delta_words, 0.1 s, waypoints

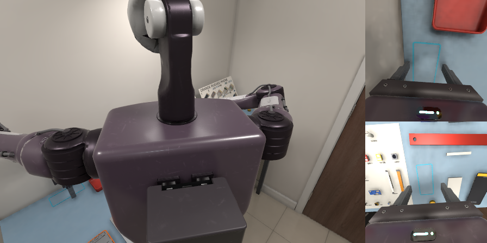R 88 683 788, 0 100 0, 68 0 74, 77. L -555 758 636, 0 100 0, 71 0 -70, 85. Base. Camera 774, -1 51 86, 100 1 0

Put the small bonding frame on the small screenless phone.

R right 0 tipaway 0 L down 5 ccw 1 close 13 B500500500
